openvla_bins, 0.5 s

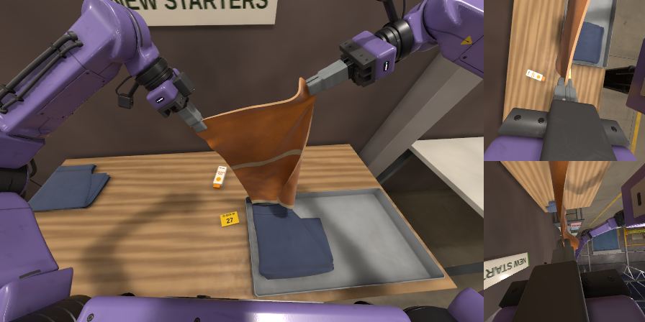R 153 -162 348, -85 37 39, 7 80 -60, 3. L -105 -90 406, 46 57 68, 4 75 -66, 3. Base. Camera 735, 0 -66 -75

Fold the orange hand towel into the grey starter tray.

127 156 139 116 108 144 0 121 115 89 125 82 162 0 128 128 128
